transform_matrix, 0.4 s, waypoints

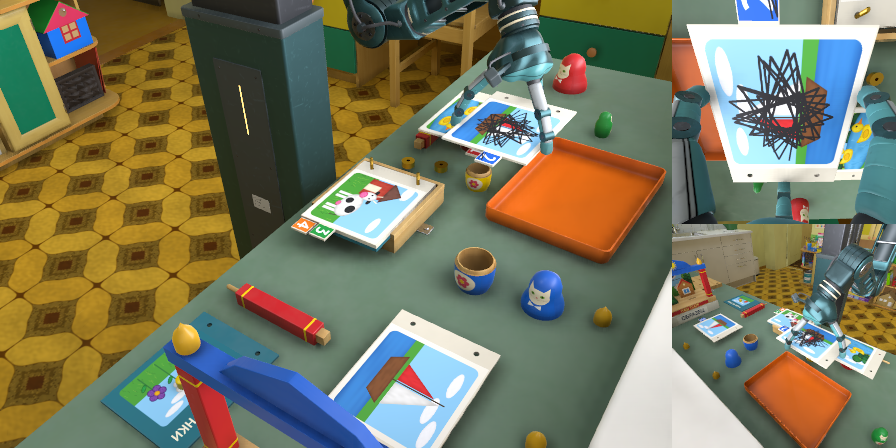R 36 -423 132, 0 0 -100, 54 84 0, 148, tips 0 -93 147, 81 46 147, -81 47 147. Base. Camera -852 -760 670, 60 50 -63, 60 -80 -7
matrix: -0.842 0.539 0.000 0.036 0.539 0.842 0.001 -0.423 0.000 0.001 -1.000 0.132; gripper: 0.148; thumb: 0.000 -0.093 0.147; index: 0.081 0.046 0.147; middle: -0.081 0.047 0.147
base: 0.000 0.000 0.000

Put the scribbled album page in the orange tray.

matrix: -0.842 0.539 -0.002 0.038 0.539 0.842 0.000 -0.423 0.001 -0.001 -1.000 0.132; thumb: 0.002 -0.080 0.152; index: 0.067 0.032 0.154; middle: -0.076 0.043 0.150
